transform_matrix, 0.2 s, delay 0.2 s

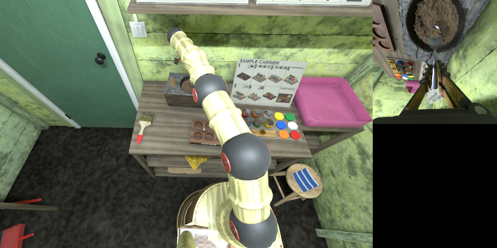R 812 120 1036, 10 -54 -84, 97 23 -3, 10. Base. Head 2 60. Camera 49 197 1716, 50 1 -87, 3 -100 0
matrix: -0.209 0.973 0.102 0.812 0.811 0.230 -0.538 0.120 -0.546 -0.029 -0.837 1.036; gripper: 0.010
base: 0.000 0.000 0.000
head: 0.030 1.040

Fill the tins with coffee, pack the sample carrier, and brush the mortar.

matrix: -0.208 0.972 0.109 0.811 0.797 0.233 -0.557 0.122 -0.567 -0.029 -0.823 1.038; gripper: 0.000
